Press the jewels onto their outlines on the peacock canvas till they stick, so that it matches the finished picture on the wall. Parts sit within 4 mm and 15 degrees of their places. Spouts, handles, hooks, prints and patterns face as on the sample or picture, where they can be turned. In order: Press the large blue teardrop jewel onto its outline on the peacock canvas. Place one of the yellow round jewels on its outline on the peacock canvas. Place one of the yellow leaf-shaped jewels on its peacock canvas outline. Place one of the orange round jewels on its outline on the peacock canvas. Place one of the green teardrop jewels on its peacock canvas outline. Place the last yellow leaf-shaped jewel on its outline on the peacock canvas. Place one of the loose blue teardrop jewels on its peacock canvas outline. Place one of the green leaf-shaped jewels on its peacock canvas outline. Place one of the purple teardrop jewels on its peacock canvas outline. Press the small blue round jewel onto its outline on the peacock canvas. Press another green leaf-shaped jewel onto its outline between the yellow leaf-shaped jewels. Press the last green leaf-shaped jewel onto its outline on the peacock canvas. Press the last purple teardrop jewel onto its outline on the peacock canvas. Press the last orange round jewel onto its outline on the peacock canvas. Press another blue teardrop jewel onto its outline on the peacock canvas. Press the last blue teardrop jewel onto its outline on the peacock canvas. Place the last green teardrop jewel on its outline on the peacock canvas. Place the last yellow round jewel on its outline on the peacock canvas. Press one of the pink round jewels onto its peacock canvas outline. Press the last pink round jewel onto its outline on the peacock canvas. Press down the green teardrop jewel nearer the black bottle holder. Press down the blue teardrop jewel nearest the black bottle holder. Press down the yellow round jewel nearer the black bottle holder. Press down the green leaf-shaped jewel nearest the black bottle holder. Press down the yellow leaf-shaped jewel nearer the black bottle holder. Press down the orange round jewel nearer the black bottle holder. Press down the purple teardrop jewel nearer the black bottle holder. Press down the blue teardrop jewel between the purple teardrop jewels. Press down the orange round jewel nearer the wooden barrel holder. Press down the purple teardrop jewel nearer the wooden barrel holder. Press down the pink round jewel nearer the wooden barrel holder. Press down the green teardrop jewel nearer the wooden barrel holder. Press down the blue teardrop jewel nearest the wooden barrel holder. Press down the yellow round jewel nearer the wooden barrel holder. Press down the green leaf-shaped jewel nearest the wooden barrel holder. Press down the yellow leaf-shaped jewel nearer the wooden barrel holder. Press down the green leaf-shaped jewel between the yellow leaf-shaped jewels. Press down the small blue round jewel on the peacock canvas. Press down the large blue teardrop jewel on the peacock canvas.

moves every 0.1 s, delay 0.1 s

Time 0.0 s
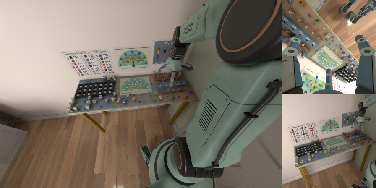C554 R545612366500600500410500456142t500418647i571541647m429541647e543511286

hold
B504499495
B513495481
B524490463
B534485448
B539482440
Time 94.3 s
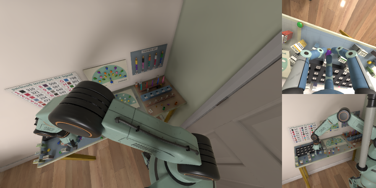C554 R403664287499600500400499492015t500485646i513508646m486508646e473548278

R514494542500532499500
R514498543500533499500
R514499543501533500500
R514500542501533500500
R515500543500533500500i498497498
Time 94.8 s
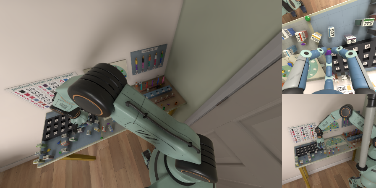C554 R410662309500600500412500547015t500485647i513508646m486508646e478547290

R515501543500533500500
R514501542500533500500
R514500542500533500500i498499500m502499500
R514500542501533500500
R515501543501533499500t500499501i501502501m499501501
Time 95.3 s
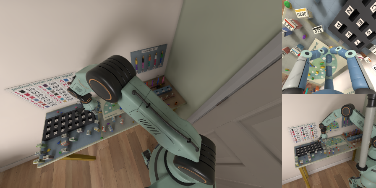C554 R417663332499600500457500590009t500487645i511506645m488506645e482549301

R514501543500533499500t500501500i500501500m501500500
R514504542500533500500t500499500
R514506541501533500500t500499501i501500501m500500501
R513511539501531500500
R511515536500528500500
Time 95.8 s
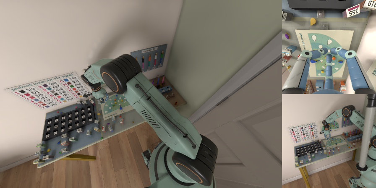C554 R425665356500600500519500598011t500486646i511507646m489507646e485557312

R509520528500522500500
R506521519501514500500
R503513509501506500500
R501504502
hold
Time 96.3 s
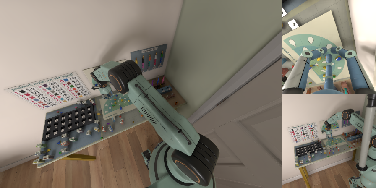C554 R429673367500600500547500588011t500486647i512507646m488507647e485565318

R500498499500500500500t500492500i507504500m493504500
R499493499500502500500
R498488495500505500500
R495485486500512500500
R491484477500519500500
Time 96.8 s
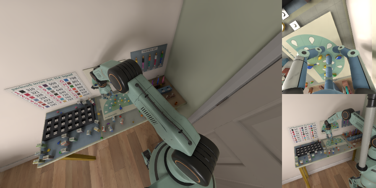C554 R427669364500600500555500583027t500478647i518511646m482511647e485561315

R487488471500525500500
R486493469500528500500
R488497472500525500500
R489499475500523500500
R489501474499524500500
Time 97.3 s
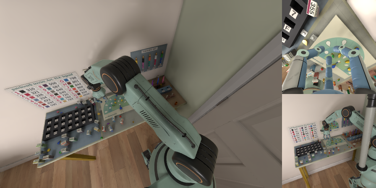C554 R421665349500600501587500549027t500478647i519511646m481511647e482555308

R487501471499526500500
R487503471500526500500
R488506472500525500500
R490509477500521500500
R493510483500516500500
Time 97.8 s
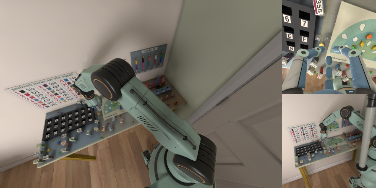C554 R415668334500600500600500505027t500478647i519511646m481511647e478554301

R496509491500509500500
R498508496
R499505499499501500500
hold
R500500500
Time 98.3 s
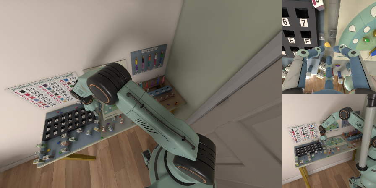C554 R414671331500600500600500496027t500478647i519511646m481511647e477556300

hold
hold
R499501500500497502500t500503500i498499500m502499500
R499504500499493503500t500504499i496498499m504498499
R498508501499490505500t500510496i489493495m512493495
R497513501499488506500t500504499i497498499m504498499
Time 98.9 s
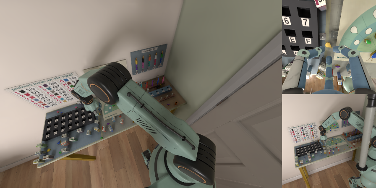C554 R413672331497600499600503504021t500481646i516509646m484509646e477556301

R498516500499491504500t500498501i502501501m498501501
R499517500499496502500i505503503
R500514500i503502502
R500509500
R500505500
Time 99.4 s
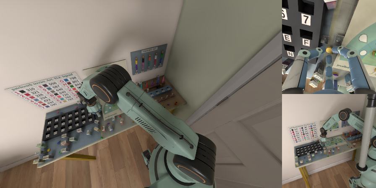C554 R412680331492600496599508514021t500481647i516509646m484509646e476560303

hold
hold
hold
Rt500505500i496498500m503498500
hold
Rt500505500i495497500m504498500
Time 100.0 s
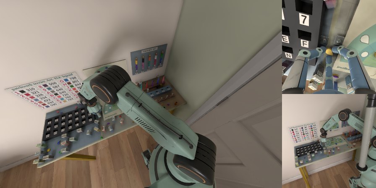C554 R412681331492600497599508514016t500485647i514508647m486508646e476560303

Rt500505500i495497500m504498500
Rt500502499i497498498m502499499
Rt500504497i494496496m505497497
hold
Ri495498497
Rt500502499i496499498
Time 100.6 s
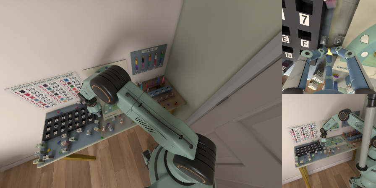C554 R412681331492600497599508514008t500489645i511505645m488506645e476560303

hold
hold
Rt500501500
hold
hold
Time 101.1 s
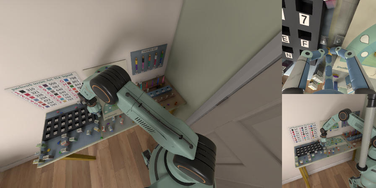C554 R412681331492600497599508514007t500490645i510505645m488506645e476560303

R500494500
R501485500
R505474500500498500500
R513467500500497500500
R527472500500494500500t500500502i501500503m500500502
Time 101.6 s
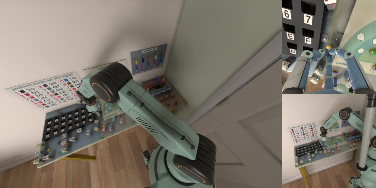C554 R414673331492600497598508516003t500490644i507504644m491505644e480552302

R539481501500490500500t500501502
R550491502500488499500i500500502m501500502
R557498502500486499500t500504501i497498501m503499501
R558501502500486499500t500505500i496498500m504498500
R536500501499491499500i496498500m504497500
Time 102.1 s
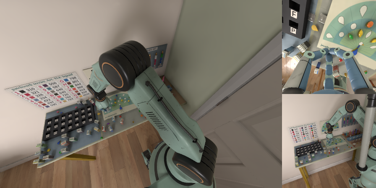C554 R442666332493600495592508538001t500493647i507504647m492505647e494537303

R513500500t500503498i496498498m503498498
Rt500505497i494496496m506496496
Rt500506497i493496496
Ri494496497m505497497
hold
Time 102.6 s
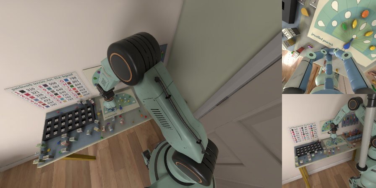C554 R445666332494600494591508541000t500493647i506504647m493504647e496536303

R500496500t500502498i496497497m503498498
R500491500t500495499i503501498m497501499
R495489500500502500500t500488500i509505499m491505500
R486491500501504499500t500488500i511506500m490506500
R474493499501507498500
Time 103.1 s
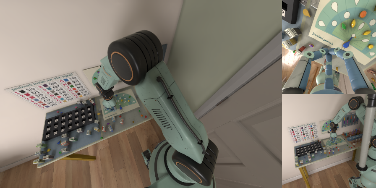C554 R442662332494600495592507538015t500483647i513507646m487508646e496535301

R464496498501511498500
R459499499501512497500
R458501499502512497500
R460507499502512498500
R462516499502512498500
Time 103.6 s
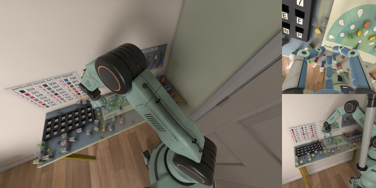C554 R421662331499600498599502517024t500480647i518510647m483510646e484546300

R470523499501509499500
R482526499501505500500
R492521500501503500500
R497514500
R499507500
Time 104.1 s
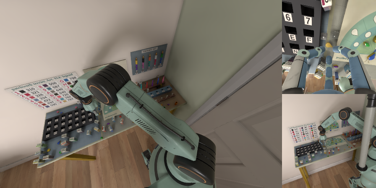C554 R412673331501600500600499507024t500480647i518510647m483510646e475558300

R500503500
hold
hold
R500502500499501502500t500501500i498499500m501499500
R500505501499502504500t500503499i496498499m503498499
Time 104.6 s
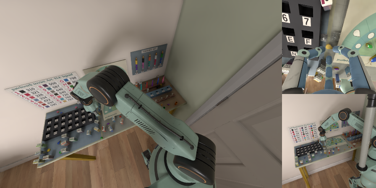C554 R412674331500600500600500507024t500480647i518510647m483510646e475558301

R500509501498504506500t500501500i499500500m500500501
R500514501497505507500t500503499i496498498m504498498
R501518501497504505500t500500501i501500500m500500501
R500519501
R499515500m499501501
